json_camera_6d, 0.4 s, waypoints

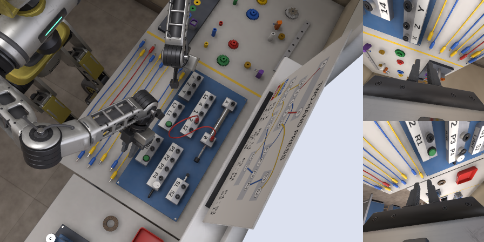R -169 95 1065, -32 69 65, 77 58 -24, 19. L 16 -215 1188, 19 -12 97, -91 -40 13, 19. Base. Camera 1163, 8 -32 -94
{"right": {"position": [-0.169, 0.095, 1.065], "rotation": [0.548, -0.430, 0.718, 0.775, 0.584, -0.241], "gripper": 0.019}, "left": {"position": [0.016, -0.215, 1.188], "rotation": [-0.379, 0.907, 0.184, -0.906, -0.404, 0.126], "gripper": 0.019}, "base": [0.000, 0.000, 0.000]}

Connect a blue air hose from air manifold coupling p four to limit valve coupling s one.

{"right": {"position": [-0.229, 0.132, 1.120], "rotation": [0.272, -0.265, 0.925, 0.854, 0.510, -0.105], "gripper": 0.019}, "left": {"position": [-0.002, -0.220, 1.259], "rotation": [-0.382, 0.762, 0.523, -0.862, -0.498, 0.097], "gripper": 0.019}, "base": [0.000, 0.000, 0.000]}
